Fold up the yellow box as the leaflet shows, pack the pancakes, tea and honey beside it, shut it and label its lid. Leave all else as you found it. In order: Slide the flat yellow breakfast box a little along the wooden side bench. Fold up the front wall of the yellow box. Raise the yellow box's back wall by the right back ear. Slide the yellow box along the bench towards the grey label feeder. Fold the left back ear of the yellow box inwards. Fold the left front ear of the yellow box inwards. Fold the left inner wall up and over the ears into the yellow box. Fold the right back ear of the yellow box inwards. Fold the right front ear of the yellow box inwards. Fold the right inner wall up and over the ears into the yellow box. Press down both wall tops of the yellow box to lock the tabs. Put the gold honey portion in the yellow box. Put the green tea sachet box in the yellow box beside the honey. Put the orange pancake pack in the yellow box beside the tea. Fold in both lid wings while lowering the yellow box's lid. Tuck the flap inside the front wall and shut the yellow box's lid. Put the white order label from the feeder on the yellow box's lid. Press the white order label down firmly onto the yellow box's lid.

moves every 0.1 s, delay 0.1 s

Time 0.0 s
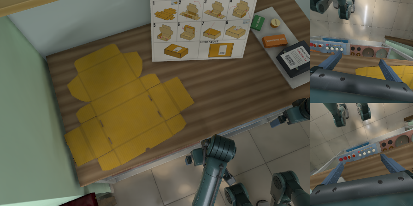C570 R622711310501600500403501476110e696667311 L544709275500600500403500475110e523671204

hold
R500498500 L500498500
R500492500e500492500 L500492500e500492500
R500484500e500483500 L500484500e500483500
R500477500e500478500 L500478500e500478500
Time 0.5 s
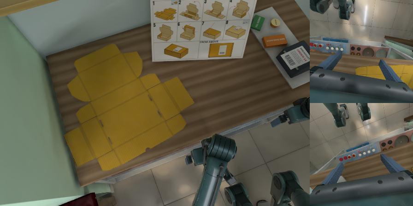C570 R622708310501600500403501476110e696666311 L544707275501600500403500475110e523670205

R500474500e499477499 L500474500e500477501
R500476500e500478499 L500476500e500478501
R500479500e500479500 L500478500e500479500
R500479500e500479500 L500479500e500479500
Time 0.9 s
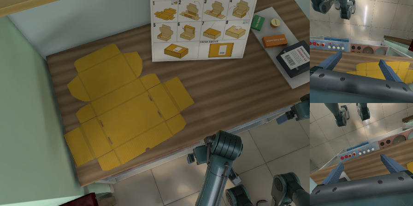C570 R622697310501600500403501476110e696656311 L544696275501600500403500475110e523660205

R500479500e500479500 L500479500e500479500
R500480500e500480500 L500480500e500480500
R500481500e500481500 L500481500e500480500
R500484500e500482501 L500484500e500482500
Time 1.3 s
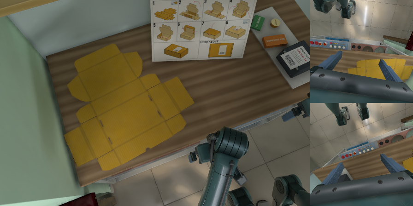C570 R622688310501600500403501476110e696647311 L544687275501600500403500475110e523651205

R500489500e501485501 L500489500e499485499
hold
R500500500
hold
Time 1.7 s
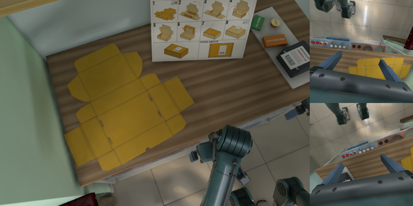C570 R622685310501600500403501476110e696641311 L544683275500600500403500475110e523645204

hold
hold
R490508507502479501460 L491490520501512505460e502490516
R481516514503457502460 L483482541503523509460e507475531
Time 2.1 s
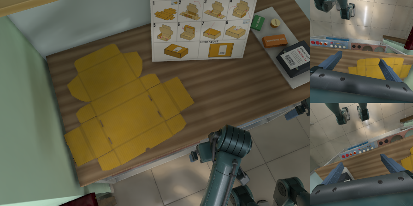C570 R622685310500600501404501472110e696641311 L543683276500600500403500477109e523645204

R478521517503449501460 L486482552502529509460
R479521516504449501460 L492485553502530509460
R480522514505448500468e485512498 L498489553502531507460
R481523513506448500500 L504494555501532506461
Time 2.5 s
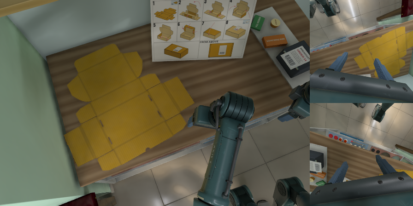C570 R612694317497600504449502414079e689648311 L538676298488599506403487520074e527635220

R481523512506448499500 L511502555500533504500
R483525512505448497500 L516509554499533502500e519494543
R484526510505449496500 L520517551499533499500e519501542
R485527508506449496500 L524525548499533497500e519509542
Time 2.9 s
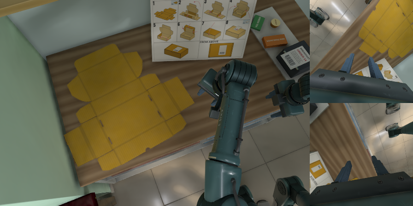C570 R604704322495600508524509403060e682654310 L543678321489599511424484563039e534630239

R487528507505449495500 L527534544498532495500
R489527507505449494500 L530541539498530494500
R490527504504451493500 L531548531498528492500
R491526502504453493500e487510494 L531552524497527490500
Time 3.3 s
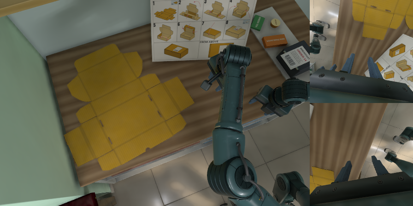C570 R599717325496599512585510448060e676660308 L555693339502599510459492591039e543637257

R493526502503456493500e488507494 L530555517497524489500
R495523501502461493500 L529553511497520489500e517534522
R497514500501476496500 L518534504498512493500e510521512
Le503505504
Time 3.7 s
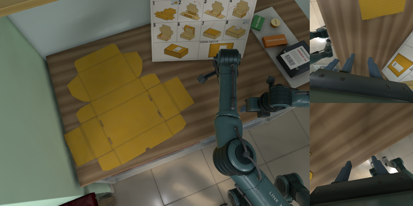C570 R596727325499599513600500506060e670664305 L568716345520598501490501600039e550653269

hold
L500499500
hold
hold
hold
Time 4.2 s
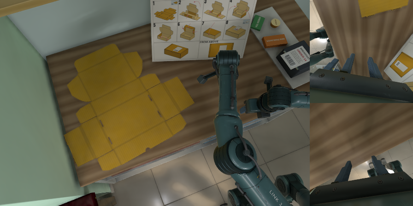C570 R596727325499599514600500508060e670664304 L568717345521598502492500600039e551654270

hold
Le497510498
Le496517498
Le497519499
L500501500e498517499
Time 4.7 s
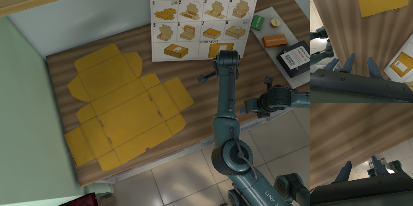C570 R596727325499599514600500508060e670664304 L568716345521598502492500600039e550657270

Re500500499 Le500517500
Le501516501
Le502517501
Le503518501
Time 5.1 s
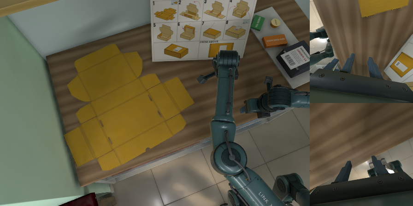C570 R596727325499599514600500508060e670664304 L568716346521598502492500600039e550665270

L500501499e503517501
Le504515502
Le505514502
hold
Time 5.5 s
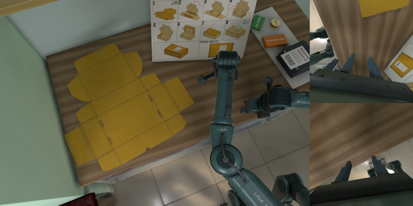C570 R596727325499599514600500508060e670664304 L568716345521598502492500600039e551672270

hold
hold
Re500503500
Re501512500
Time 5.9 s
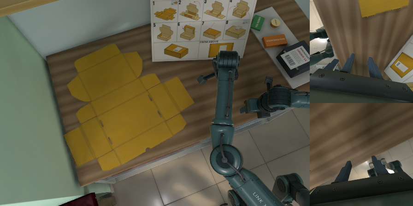C570 R596727325499599514600500508060e670664304 L568717345521598502492500600039e552674270

R500500500e501521499
Re501523498
Re500521497
Re499523495
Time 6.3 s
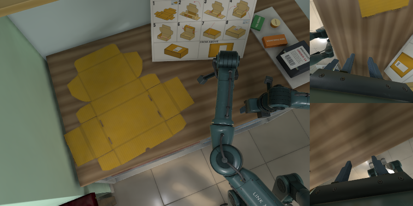C570 R596727325499599513600500508060e670671304 L568717345521598502492500600039e552674270

Re497521494
R500500500e497517494
Re498510496
hold
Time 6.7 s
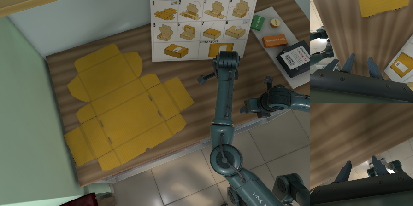C570 R596727325499599513600500508060e670680302 L568717345521598502492500600039e552674270

hold
hold
B502502503
B506507508
B510513515
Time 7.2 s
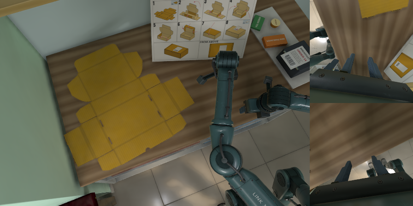C570 R595727325499599514600500509060e669681302 L567716345521598502491500600039e551674270

B514518521
B518523526
B521527531
B524530535
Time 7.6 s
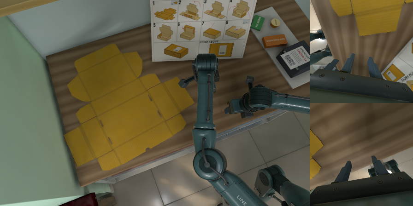C570 R577727325498599513599500516060e655681306 L548716343520598504484500599039e540674267

B526533538
B527536541
B528537543
R500500500 B528538544
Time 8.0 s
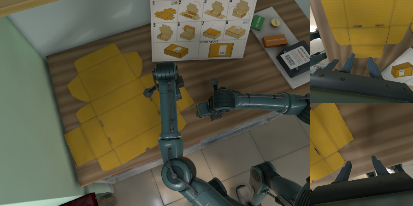C570 R547727322496599513596500527060e628681312 L516717336520598506473500596039e517674260

B528538543
B527536541
B526534539
B524531536
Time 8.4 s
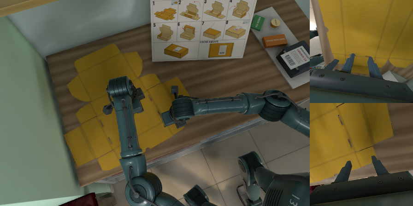C570 R515727314495599512592500539060e596681314 L482717324519598509461500592039e493674249

B522528532
B519523527
B515519522
B511514517
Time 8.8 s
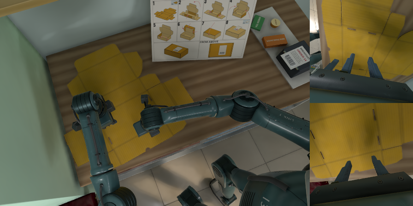C570 R492727306494599512588500548060e571681314 L458717313518598510452500588039e476674238

B507509511
hold
hold
hold
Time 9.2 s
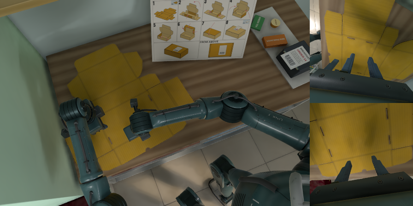C570 R486727303493599512587500550060e563681313 L452717309518598511450500587039e470674234

hold
hold
hold
hold
R495518502
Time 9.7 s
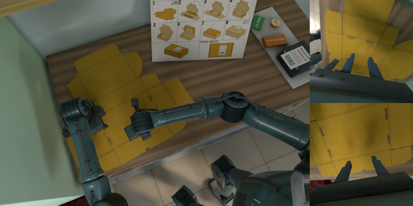C570 R486727303493599512587500550060e563681313 L453717309518598511450500587039e470674234

R491534504
R492534502500501500500
R495525501
R498518501
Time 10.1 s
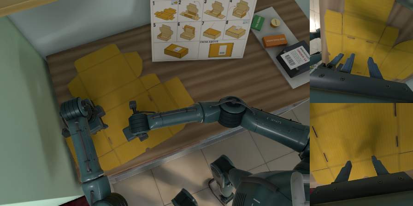C570 R484738304494599512587500549060e562685309 L452717309518598511450500587039e470674234

R500513500
R500509500
R500509500500500500500
hold
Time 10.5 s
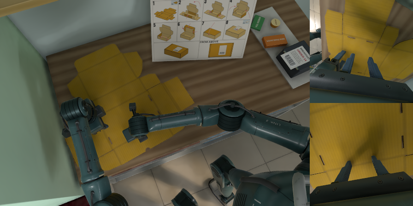C570 R483742304493599513587500549060e561686307 L453716309518598511450499587039e470674234

hold
R506510490 L505508503503500494500
R512510479 L511515505506500489500
R516511472 L513518505507501487500
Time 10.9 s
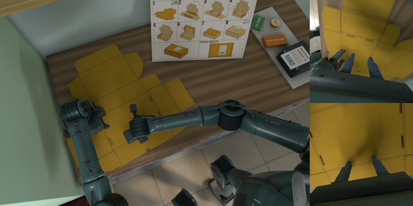C570 R484742302493599514587499549060e561686307 L454718310523596514450500587039e470675234

R517511470 L512515504507501488500
R517511470 L507510503504500492500
R515511475 L502504501
R511511482
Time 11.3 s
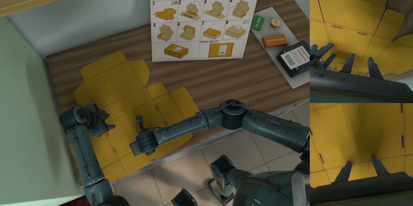C570 R490742292493599514587499550060e564691310 L458724311537591521450500587039e471681233

hold
hold
hold
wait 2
R506499493499501503467 L502510504500501500500
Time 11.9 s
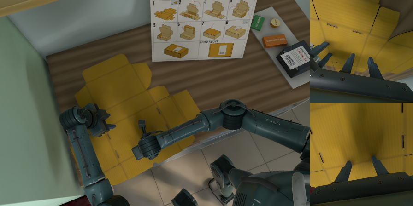C570 R492742289493599514587500550060e565692310 L459724311537591521450500587039e471681233

R509490489500502508461 L505520507
R512490488502504513500 L507525508500501500500
R515495486503504516467 L507523508500502500500
R516500484503504517500e520513514 L506521507
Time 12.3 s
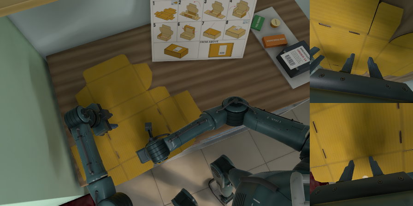C570 R495739285483597515588508547039e569695314 L460730314537591520451500587039e473684235

R516502484502504517480 L505519506500501500500
R516502484502504517500 L503515504
R516501483502504517495 L501511502
R516501483502503517500 L500509500
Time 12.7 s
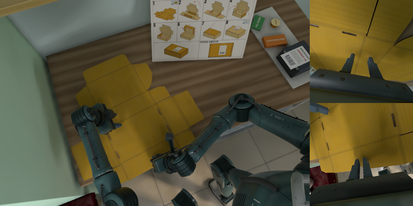C570 R502739278459589520585530543010e578701319 L463738317538591520453500588039e476686239

R516502484501503517495 L500508499
R515509485501503515500 L500507500
R511517489501502513500 L500508500
R500524505 L500509500
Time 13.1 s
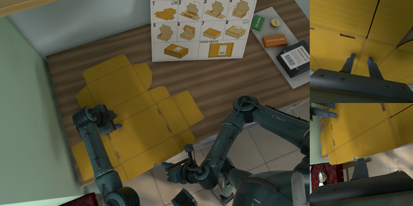C570 R509741271439576524577549540000e585708319 L463741316538591520453500588039e476687239

R490525520500500502500
R491517517
R496507507
hold
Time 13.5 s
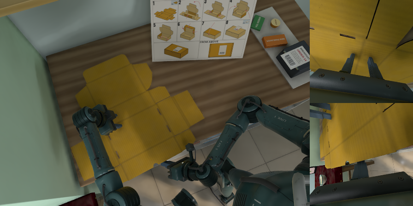C570 R508750275434571525574554540000e590711321 L463741316538590520453500588039e476687239

R499500501
R499498501
R499488501 L500512500
R498477503 L500514500
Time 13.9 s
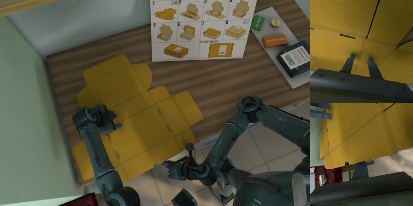C570 R508750275434571525574554540000e590710321 L463741316538590520453500588039e476687239

R496474506499499498500 L500515500
R494477510499498495500
R490479517500498492500
R486479523501498491500
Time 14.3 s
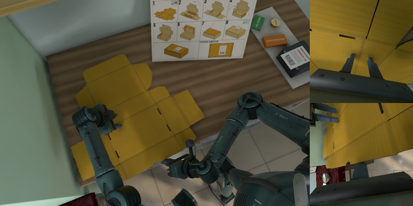C570 R508740277437574523575552540000e588706323 L462741317538590520453500588039e477687240

R485479526500498489500
R485480525498497487500
R485484524496496486500
R484489526495496487500
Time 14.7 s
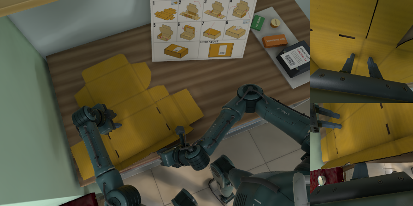C570 R503731285449584520581539543000e583697327 L462741317537590520453500588039e477686240

R484497527496497488500
R486503526496498489500
R488509522496498490500
R490511519496498491500
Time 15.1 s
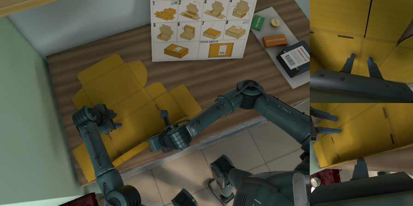C570 R497729295465593512585527545000e579690328 L462741317537590521453499588039e477687240

R493506514497499494500
R495498512
R497486520
R499478531500500499500
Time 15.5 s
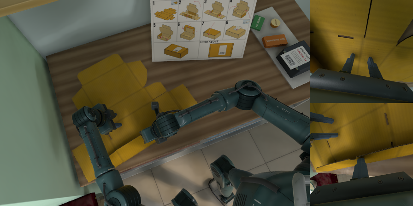C570 R495730300473596506586521546000e577688326 L462741317537590521453499588039e477687240

R504486543498499496500
R510499549496499494500
R517507549496499493500
R522510548498499492500
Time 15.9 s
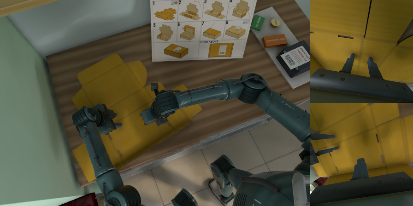C570 R497724317478597503587518546000e581684331 L462741317537590521453499588039e477687240

R525513547499500492500
R526514546499500492500
R527515545499499492500
R526516543500499492500
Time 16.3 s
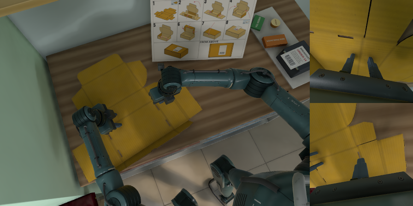C570 R507729337489599500588509546000e587683336 L462741317537590521453499588039e477687240

R521524536500500493500
R516531527500500495500
R508529515
R502521505
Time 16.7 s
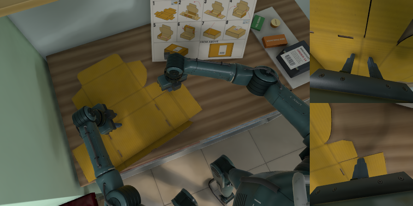C570 R517739353499600500588501547000e591685337 L462741317537590521453499588039e477687240

R499511500
R499509500
hold
hold
R498503502500495499500
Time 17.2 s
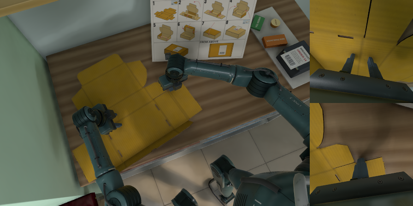C570 R518742354499600500588501547000e591686337 L462741317537590521453499588039e477687240

R496498506500491499500
R492497513500493500500
R488499516
R490504511
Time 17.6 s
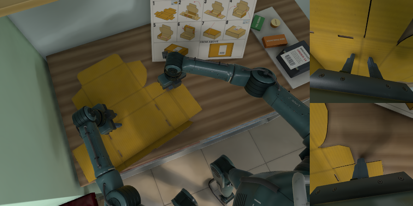C570 R517741357500600500584500555000e588684336 L462741317537590521453499588039e477687240

R494507504
R495506501
R495503498
R493503497
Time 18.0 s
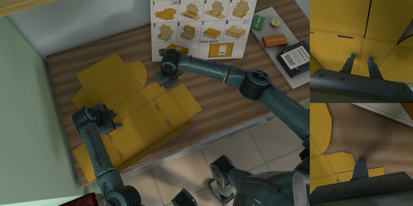C570 R514743359500600500584500555000e583683333 L462741317537590521453499588039e477687240

R492502496
R493496496498499503500
R495489497497500506500
R495485498494500509500
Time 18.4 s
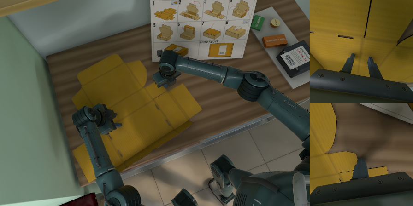C570 R512742358499600499583501555000e582683333 L462741317538590521453499588039e477687240

R493484496492500512500
R489483494490500515500e519502510
R486484492489500516500e516503508
R483487490489500516500
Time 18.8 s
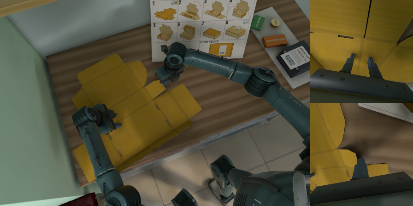C570 R510735357483598489582521554000e590684337 L462741317537590521453499588039e477687240

R480491488490500516500
R478495487492500513500
R478499486493500509500
R478503486495500506500
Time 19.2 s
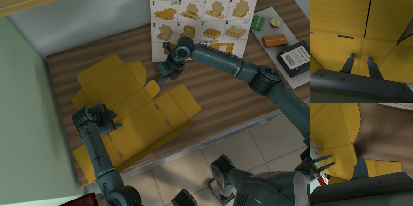C570 R504728353462589476574545549000e594686339 L462741317537591521453499588039e477687240

R483498491497500505500
R496498499
R510498508499500501500
R518500513499500502500
